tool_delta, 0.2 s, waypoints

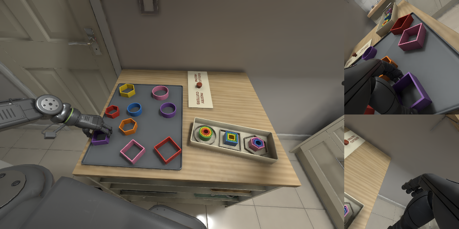R 410 208 224, 0 100 0, 32 0 95, 81, tips 13 -10 103, 18 89 104, 3 90 105, -11 90 102, -24 88 86. L -295 498 295, 0 100 0, -99 0 -17, 53, tips 12 -5 104, 20 -71 105, 5 -71 105, -8 -34 55, -18 -33 50. Base. Head 18 51. Camera 529, 0 77 63, 100 0 0

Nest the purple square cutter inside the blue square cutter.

R500500500500500500500 L499500499500500500483t501485499i499507500m500507499r500500497l500500498 B500500500
